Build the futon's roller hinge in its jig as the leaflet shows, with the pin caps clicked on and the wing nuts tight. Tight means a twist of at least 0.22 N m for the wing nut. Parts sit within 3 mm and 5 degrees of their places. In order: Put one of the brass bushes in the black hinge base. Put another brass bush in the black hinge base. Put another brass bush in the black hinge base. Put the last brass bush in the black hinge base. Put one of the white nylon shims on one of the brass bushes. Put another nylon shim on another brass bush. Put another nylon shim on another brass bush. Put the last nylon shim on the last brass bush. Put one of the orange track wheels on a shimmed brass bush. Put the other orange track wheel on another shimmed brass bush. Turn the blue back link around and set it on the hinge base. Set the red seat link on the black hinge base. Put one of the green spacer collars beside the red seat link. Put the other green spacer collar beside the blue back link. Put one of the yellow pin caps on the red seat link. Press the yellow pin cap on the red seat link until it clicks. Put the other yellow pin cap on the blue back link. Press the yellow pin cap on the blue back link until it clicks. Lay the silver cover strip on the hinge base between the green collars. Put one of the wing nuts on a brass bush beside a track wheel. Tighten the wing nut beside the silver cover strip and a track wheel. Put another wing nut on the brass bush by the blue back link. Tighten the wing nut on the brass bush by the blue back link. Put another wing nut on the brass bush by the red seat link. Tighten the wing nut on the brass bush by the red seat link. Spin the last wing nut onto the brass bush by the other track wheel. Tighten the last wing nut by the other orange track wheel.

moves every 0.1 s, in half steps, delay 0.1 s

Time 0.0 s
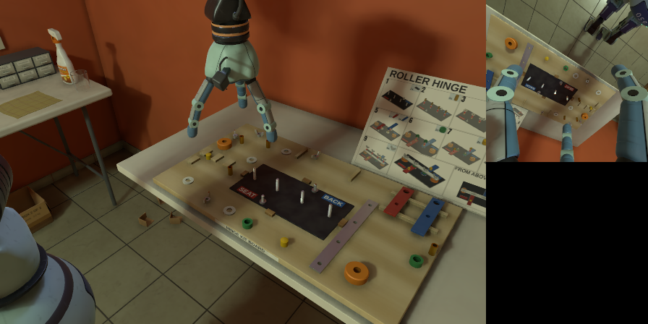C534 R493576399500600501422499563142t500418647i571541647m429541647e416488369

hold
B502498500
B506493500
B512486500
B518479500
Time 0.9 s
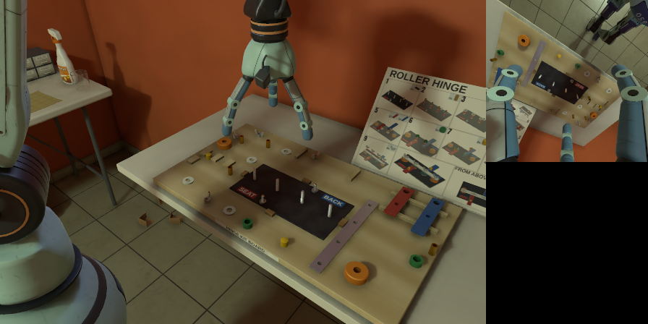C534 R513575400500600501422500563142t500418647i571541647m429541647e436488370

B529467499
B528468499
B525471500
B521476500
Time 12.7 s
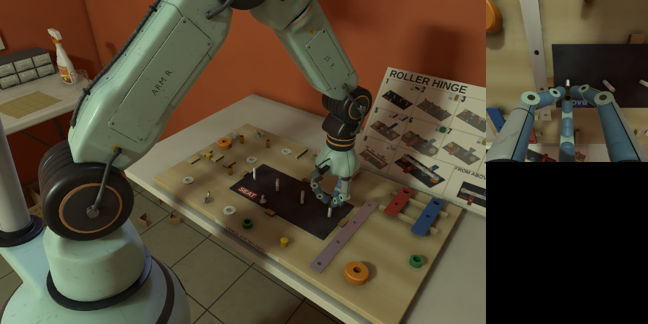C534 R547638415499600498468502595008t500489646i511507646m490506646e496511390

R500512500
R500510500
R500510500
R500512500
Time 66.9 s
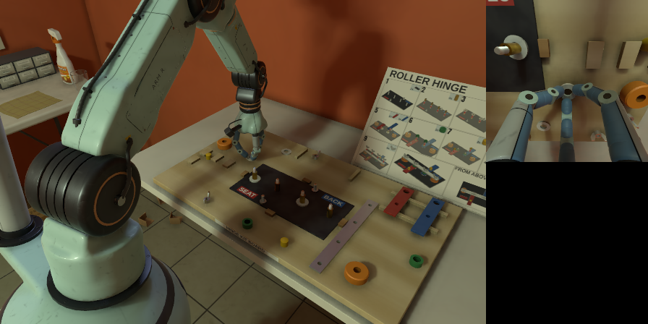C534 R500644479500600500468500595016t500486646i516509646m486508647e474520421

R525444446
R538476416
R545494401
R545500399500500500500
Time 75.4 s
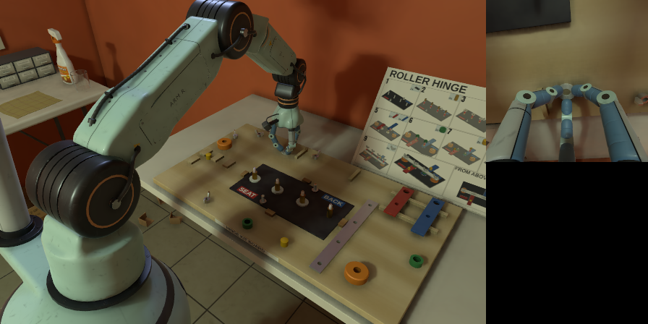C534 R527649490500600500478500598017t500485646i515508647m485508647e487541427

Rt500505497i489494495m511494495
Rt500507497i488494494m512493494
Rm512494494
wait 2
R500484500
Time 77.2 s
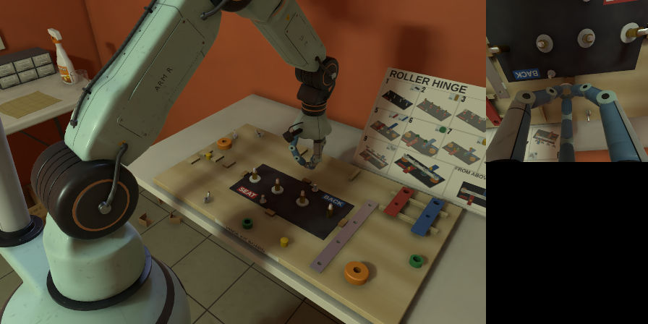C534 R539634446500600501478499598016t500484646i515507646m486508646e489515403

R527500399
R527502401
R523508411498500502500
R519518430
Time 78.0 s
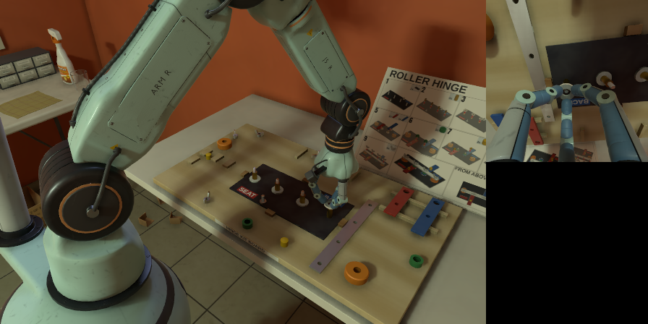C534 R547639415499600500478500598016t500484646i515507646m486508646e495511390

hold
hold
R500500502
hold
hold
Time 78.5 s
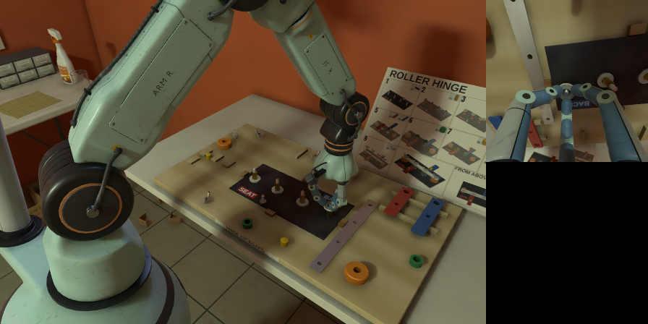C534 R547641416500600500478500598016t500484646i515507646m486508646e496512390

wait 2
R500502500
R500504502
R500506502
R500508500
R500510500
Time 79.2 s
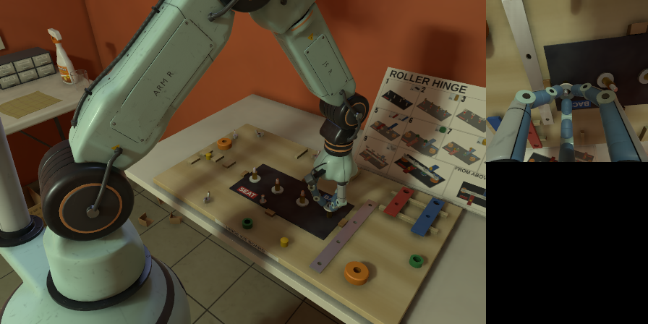C534 R547641416500600500478500598016t500484646i515507646m486508646e497513391

R500510500
R500500500
hold
hold
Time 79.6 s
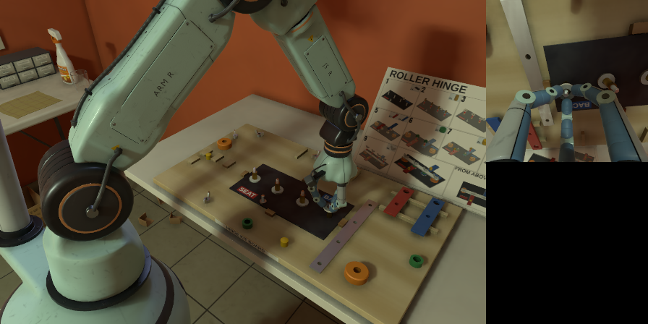C534 R547642416500600500478500598016t500484646i515508646m486508646e497513391

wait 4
R500500500
R500498498
R500500498
hold
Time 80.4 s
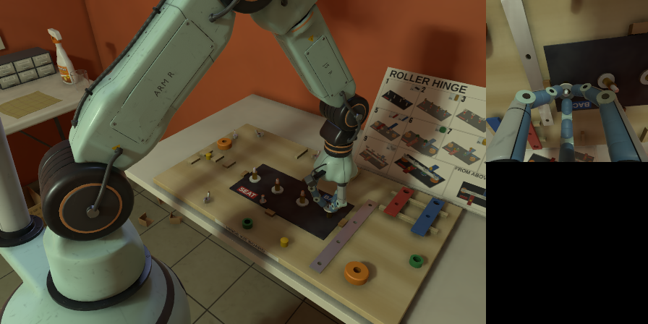C534 R547642416500600500478500598016t500484646i515508646m486508646e497513391

R498504500
R500506500
R500508500
R500510500
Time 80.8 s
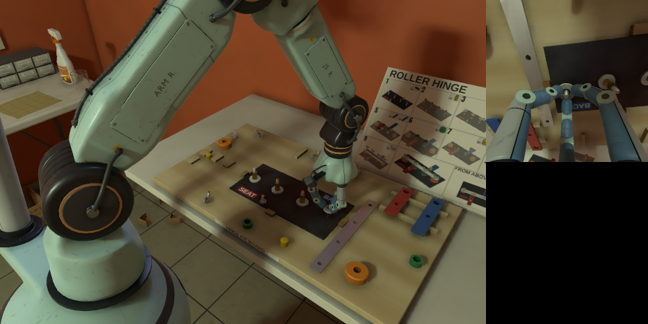C534 R546642416500600500478500598016t500484646i515508646m486508646e497513391

R500510500
R500510500
R500510500
R500512500
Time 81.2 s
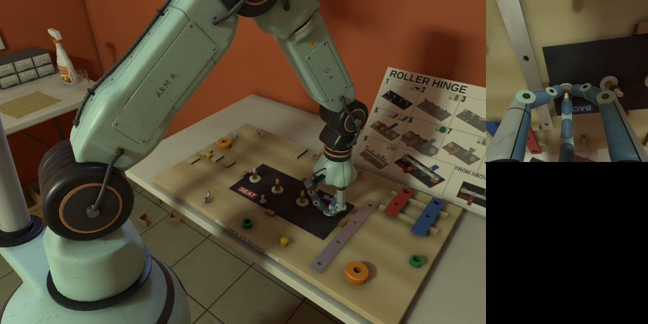C534 R546645416500600500478500598016t500484646i515508646m486508646e498514391

R500512500
R500510500
R500510500
R500510500
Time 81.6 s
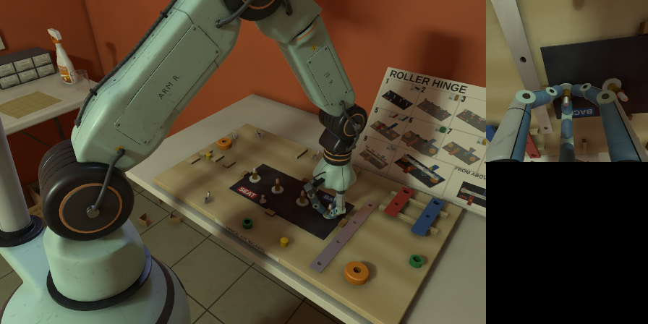C534 R546647416500600500478500598016t500484646i515508646m486508646e499516392

hold
hold
R500500500
R500498500t500504498i493496496m507496496
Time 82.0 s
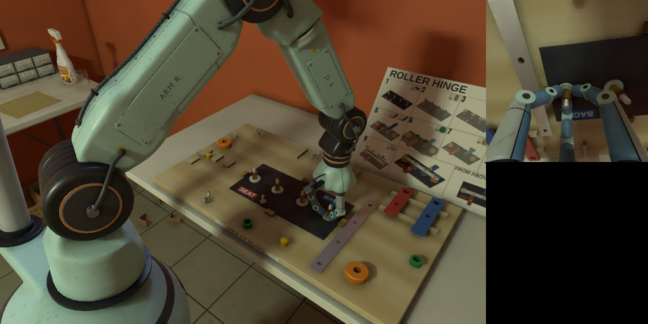C534 R546648416500600500478500598016t500484646i514508646m486508646e500516392

Rt500493500i504503499m495503499
R500498500t500483500i515509500m485509500
R500496500t500482501i518511501m482511501
R500494500t500486500
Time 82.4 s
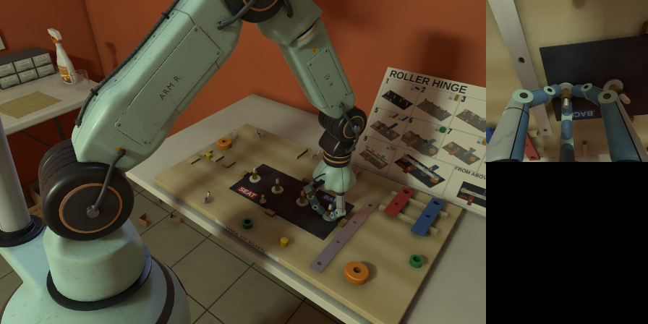C534 R546648416500600500478500598033t500474646i521512646m480512646e499516392

R500482500t500493500i507504500
R501468496500498500500t500497500
R503456478
R507454455500496500500
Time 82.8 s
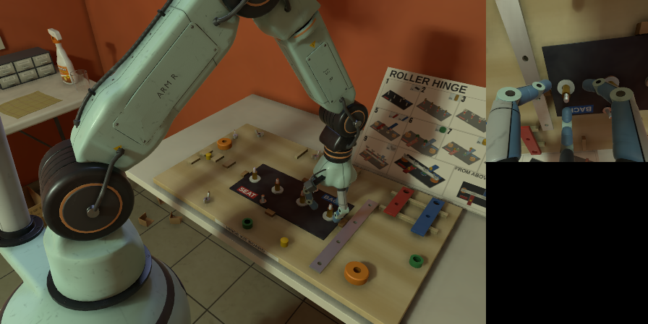C534 R547643415500600500477500597056t500464646i531518646m469518647e497512390

R511470427500494500500
R515486409500494500500
R515496399498494500500
R515500399498494500500
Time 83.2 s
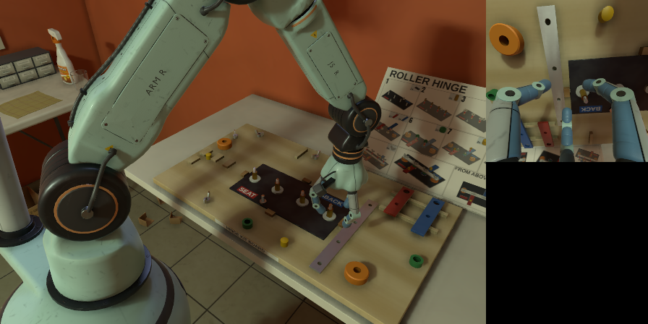C534 R549637401500600501474499597057t500463646i531518646m468518647e496508383

R514504403500494500500
R514508411500494500500
R511514429498494500500
R507518444
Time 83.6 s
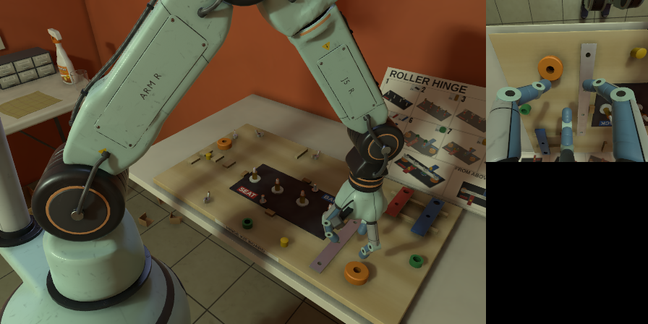C534 R552638380500600501470499595057t500463646i531518646m468518647e498507374

R504518470498498500500
R502518488
R501512496
hold
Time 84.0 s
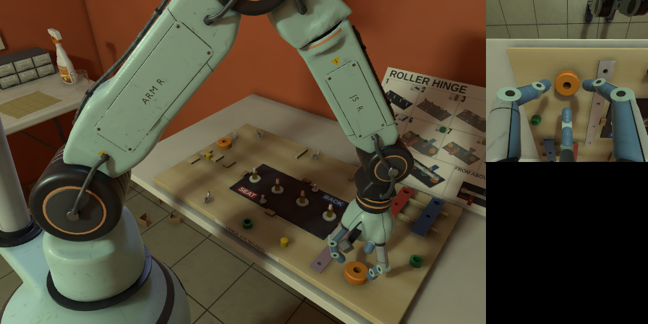C534 R553642372500600500468500595057t500463646i531518646m468518647e502509370

hold
hold
hold
R498516500
R495530497
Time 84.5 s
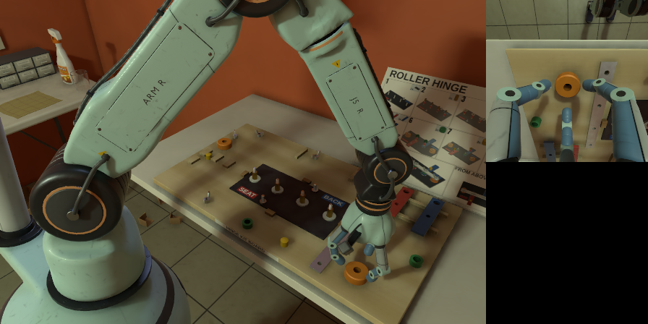C534 R553643372501600500468500595057t500463646i531518646m468518647e503510371

R497532495
R498524498
R500514500
hold
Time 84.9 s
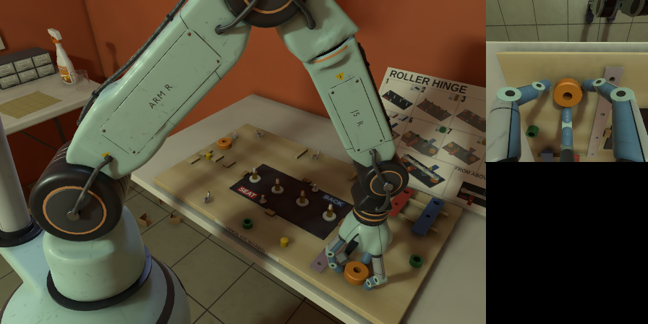C534 R553649372500600500468500595057t500463646i531518646m468518647e505513371

hold
hold
Rt500505500i496498500m504498500
hold
Rt500505500i496498500m504498500
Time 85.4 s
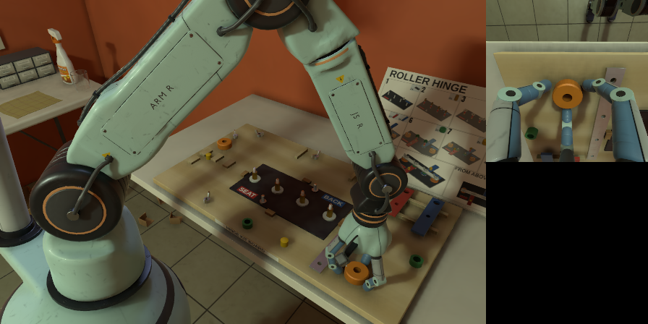C534 R553649372500600500468500595053t500466646i530517646m470517647e505513371

Rt500505500i496498500m504498500
Rt500505500i496498500m504498500
Rt500505500i496498500m504497500
Rt500502499i498498499m503498499
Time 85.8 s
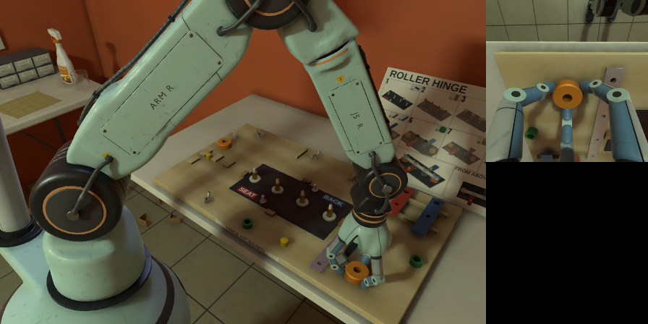C534 R553649372500600500468500595045t500471647i526516647m473516647e505513371

Rt500506498i491494497m509494497
Rt500511496i485491494m515491494
Rt500513495i483490493m517490493
Rt500513495i484491493m516491493
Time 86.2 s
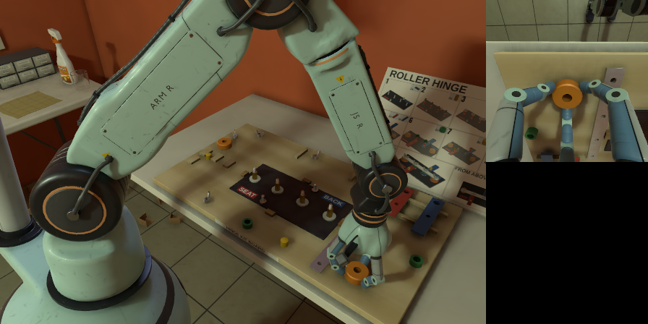C534 R553649372500600500468500595042t500471647i525515646m475515647e505513371

hold
hold
R500480500
R500458502
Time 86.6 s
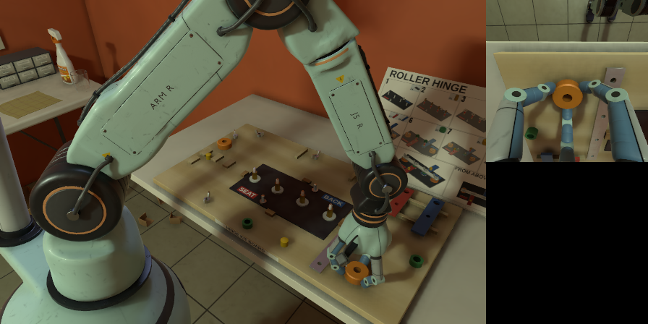C534 R553649372500600500468500595042t500472646i525514646m475515646e505513371

R497438514
R495430532
R492450566
R488480596
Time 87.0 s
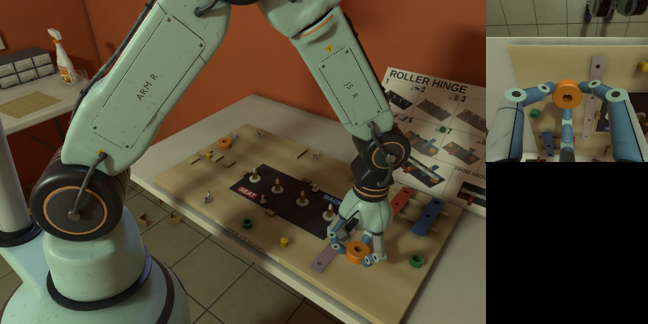C534 R552635379501600500468500595042t500472646i525514646m475515646e496505373

R487496610
R487500614
R486502607
R487504601
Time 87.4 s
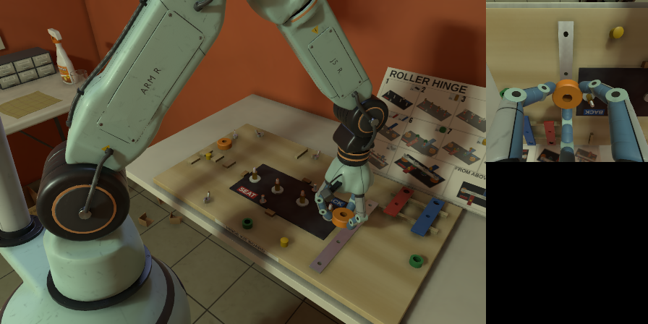C534 R549634403500600499468501595042t500472646i525514646m475515646e494507384

R490512578
R493522554
R497526526
R498524508
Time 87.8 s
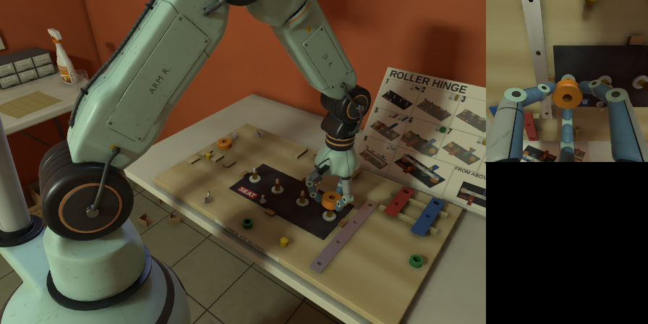C534 R547638415500600499468501595042t500472646i525514646m475515646e494510389

R500514500
hold
hold
Ri484492493m515490493
hold
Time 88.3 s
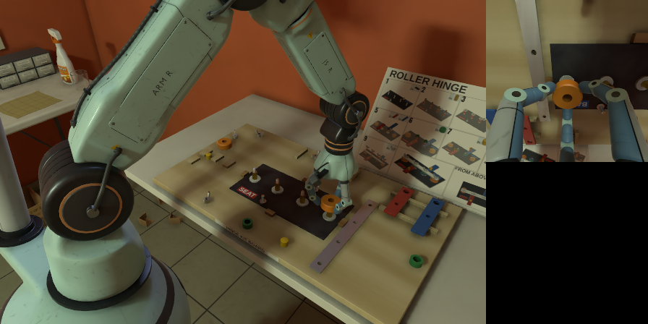C534 R547640416500600500468500595042t500472646i525514646m475515646e496512390

hold
hold
hold
R498502500
R498504498
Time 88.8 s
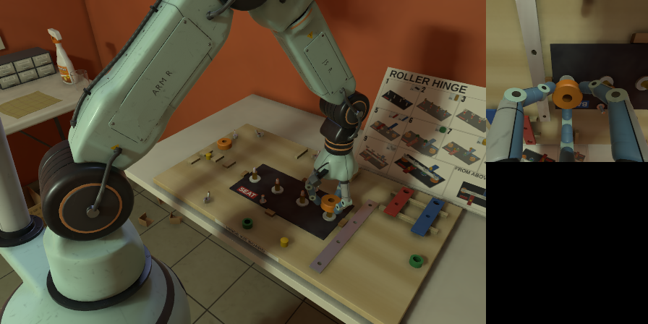C534 R547640415500600500468500595042t500472646i525515646m475514646e496512390

R500506498
R500508500
R500510500
R500510500
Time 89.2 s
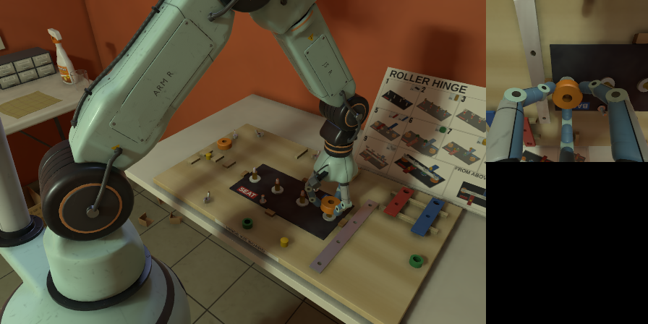C534 R547642415500600500468500595042t500472646i525515646m475514646e496512391

R500510500
R500510500
R500510500
R500510500
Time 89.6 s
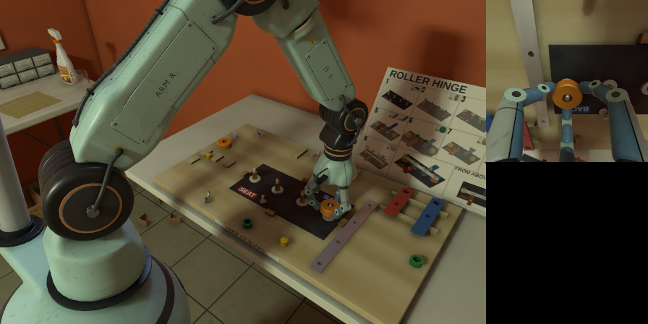C534 R547644415500600500468500595042t500472646i525515646m475514646e497514391

R500510500
R500510500
R500510500
R500508500
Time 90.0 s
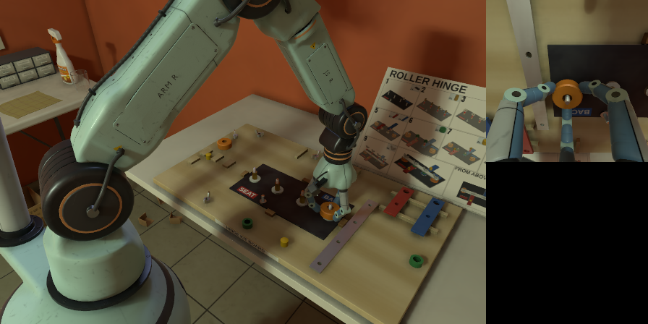C534 R547646415500600500468500595042t500472646i525515646m475514646e498515392

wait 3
Rt500506498i492495497m508495497
R500498500t500501500i499500500m501500500
Rt500498500i502501500m498501500
R500496500t500496500i503502500m497502500
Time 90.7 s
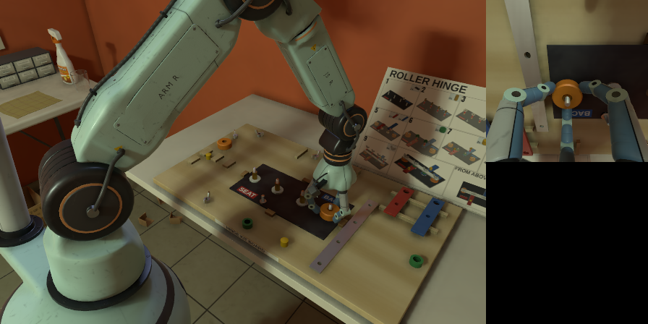C534 R547647415500600500468500595043t500471646i526515646m474515646e499515392

Rt500493500i505503500m495503500
R500494500i505503500m495503500
R500480500i503502500
R495464505
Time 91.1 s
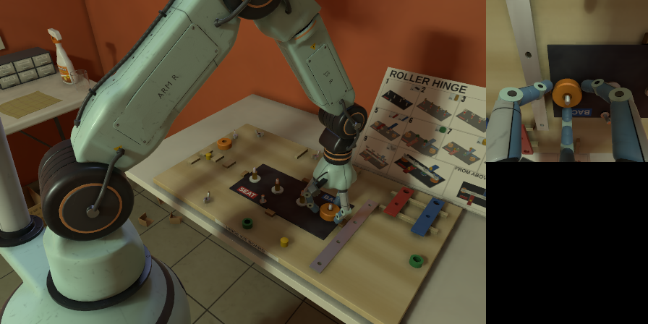C534 R547646415500600500468500595054t500465647i530518646m470517647e498515392

R478458526
R458460553500498502500
R442470574500496502500
R434484582500494500500
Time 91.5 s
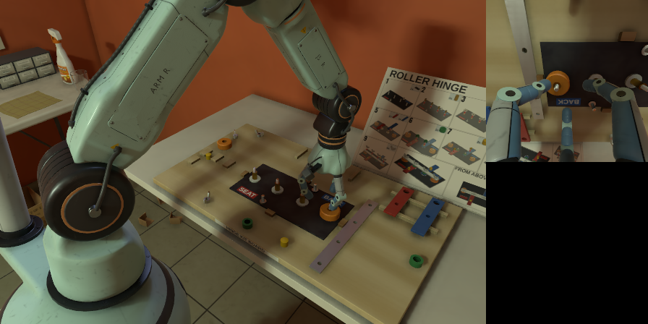C534 R541637423500600500467500594057t500463647i531518646m468519647e490509394

R431494586500492500500
R429498585502490500500m501500500
R432500584502488500500
R434500584500488502500
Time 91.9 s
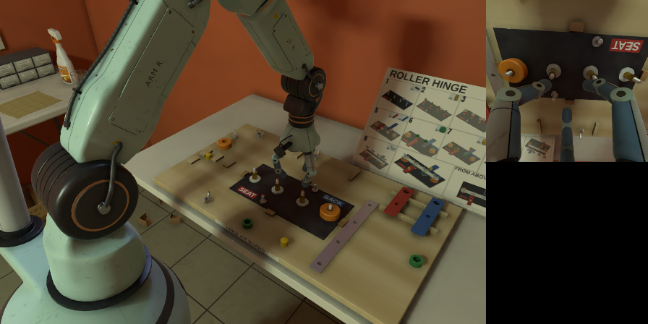C534 R527635439500600500462500592057t500463647i531518646m468519647e484508400

R431500586500490502500
R431500586502490500500
R431500586502488500500
R431500586502488500500
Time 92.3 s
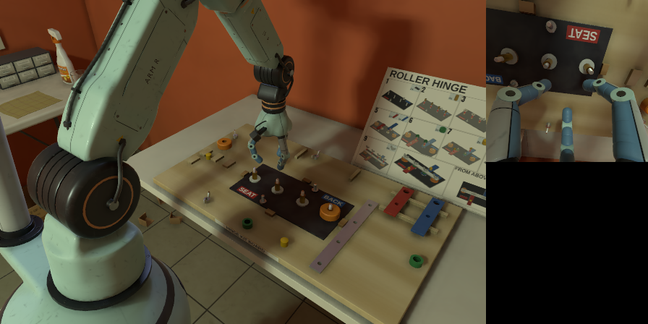C534 R511635460500600500453501588057t500463647i531518646m469519647e476511410

R432500584502490500500
R431500586502490500500
R431502586500488502500
R431504586500490502500
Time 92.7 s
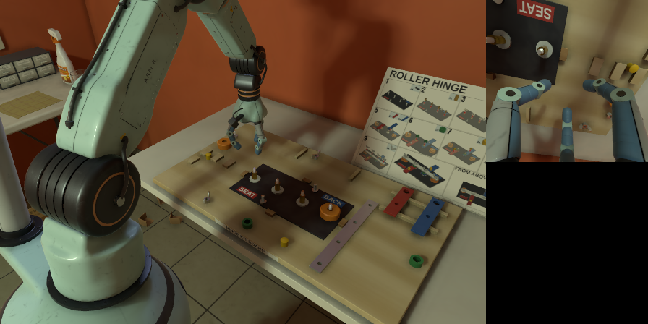C534 R497635476500600500447500585057t500463647i531518646m469519647e471515417

R434508582502492500500
R439512575502492500500
R451518559
R462526547502498500500
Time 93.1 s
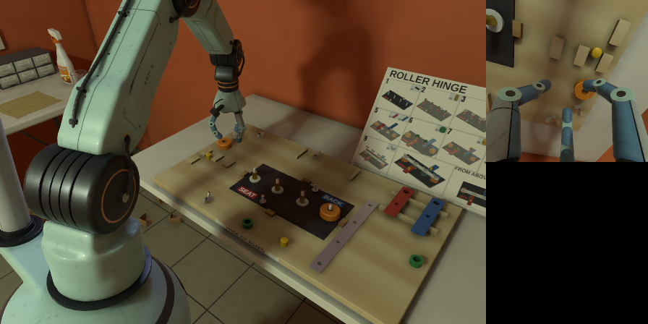C534 R481637495500600499441500581057t500463647i531518646m469519647e464524429

R478526526502498500500
R492522511
R500512502
hold
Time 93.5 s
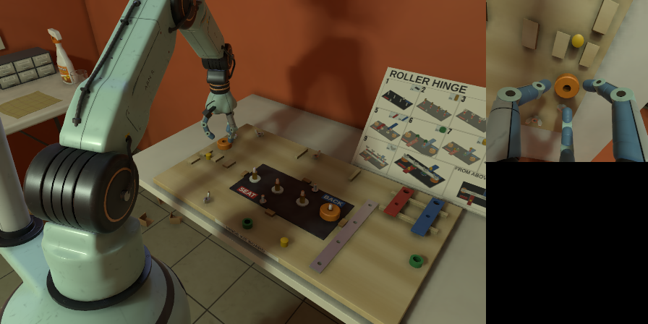C534 R477642500500600500440500580057t500463647i531518646m469519647e463529432

hold
hold
hold
R500516500
R500530500
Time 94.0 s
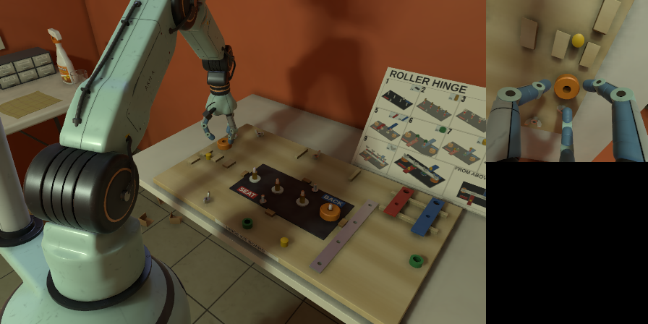C534 R477644500500600500440500580057t500463647i531518646m469519647e463529432

R500530500
R500522500
R500512500
hold
